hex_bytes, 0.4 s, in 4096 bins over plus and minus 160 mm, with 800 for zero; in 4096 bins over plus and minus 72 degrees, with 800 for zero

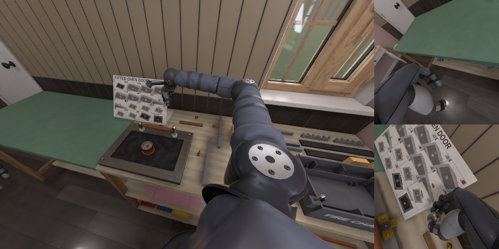R -121 408 649, 0 100 0, -37 0 93, 18, tips 15 29 124, 24 63 125, 6 62 125, -10 42 56, -22 42 51. L -664 445 191, 0 100 0, 61 0 -79, 29, tips 15 -24 125, 24 -69 125, 6 -69 126, -10 -40 66, -21 -39 60. Base. Head -51 42. Camera 599, 0 67 74, 100 0 0

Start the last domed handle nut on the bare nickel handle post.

C5975F83880780479FF72800800800800800800800800800800800800800800800800800800800800800B11800800800800800800800800800800800800800800800800800800800800
